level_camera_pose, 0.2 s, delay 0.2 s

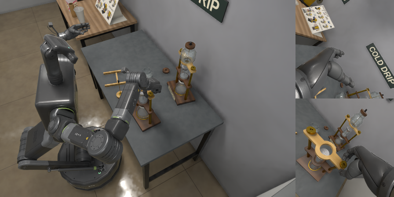R 16 809 653, 0 100 -1, 70 0 71, 34, tips 15 22 124, 24 71 125, 6 71 125, -10 40 66, -21 39 60. L -419 770 1176, 99 -12 -8, -9 -7 -99, 96, tips 15 12 123, 21 -106 124, 4 -106 125, -13 -107 122, -28 -104 102. Base. Camera 1138, 0 79 61, 100 0 0
R504702413500600499570500571034t500500500i500500500m500500500r500500500l500500500 L395692544599488492491493401096t500500500i500500500m500500500r500500500l500500500 B500500500

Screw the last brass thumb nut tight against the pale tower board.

R504703413499600500495500600034t500499500r500500499l500500499 L396692544599488492491493401096
